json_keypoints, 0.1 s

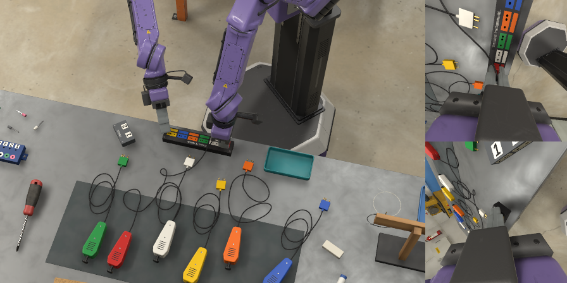R 534 223 35, 22 65 -73, -22 -70 -68, 0. L 415 351 43, 0 0 -100, -72 -70 0, 9. Camera 907 1185 1755, -24 -43 -87, -86 51 -2
{"right": {"points": [508.0, 145.1, 123.1, 536.0, 229.6, 41.9, 531.6, 215.6, 28.3]}, "left": {"points": [415.5, 351.4, 163.2, 404.8, 341.2, 43.3, 425.4, 361.3, 43.2]}}

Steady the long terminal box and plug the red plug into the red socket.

{"right": {"points": [508.8, 145.6, 122.0, 537.0, 229.9, 40.8, 532.6, 215.9, 27.2]}, "left": {"points": [415.9, 351.6, 162.1, 400.2, 336.5, 42.2, 430.9, 366.3, 42.0]}}
